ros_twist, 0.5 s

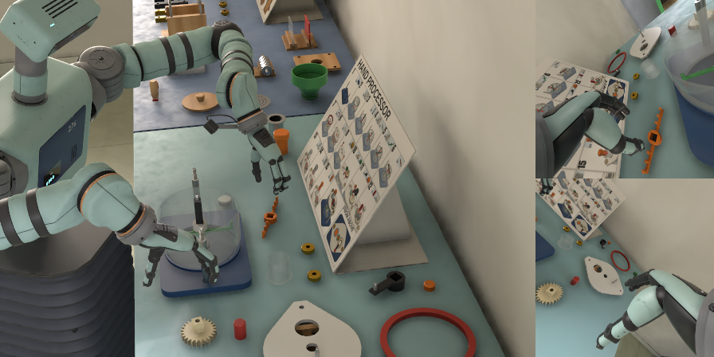R 541 -348 231, 0 0 -100, 91 42 0, 81, tips 13 -10 103, 18 89 104, 3 89 105. L 527 130 97, 0 0 -100, -88 47 0, 46, tips 13 -10 105, 20 -68 106, 6 -68 105. Base. Camera 1019 -1280 1082, -28 79 -55, 95 31 -4

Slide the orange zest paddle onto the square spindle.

right_twist: {linear: {x: 0.000, y: 0.000, z: 0.000}, angular: {x: 0.00, y: 0.00, z: 0.00}}
right_gripper: {position: 0.081}
right_thumb: {thumb_x: 0.000, thumb_y: 0.000, thumb_z: 0.000}
right_index: {index_x: 0.000, index_y: 0.000, index_z: 0.000}
right_middle: {middle_x: 0.000, middle_y: 0.000, middle_z: 0.000}
left_twist: {linear: {x: 0.000, y: 0.002, z: -0.047}, angular: {x: -0.01, y: 0.01, z: 0.04}}
left_gripper: {position: 0.046}
left_thumb: {thumb_x: 0.000, thumb_y: 0.000, thumb_z: 0.000}
left_index: {index_x: 0.000, index_y: 0.000, index_z: 0.000}
left_middle: {middle_x: 0.000, middle_y: 0.000, middle_z: 0.000}
cmd_vel: {linear: {x: 0.000, y: 0.000}, angular: {z: 0.000}}
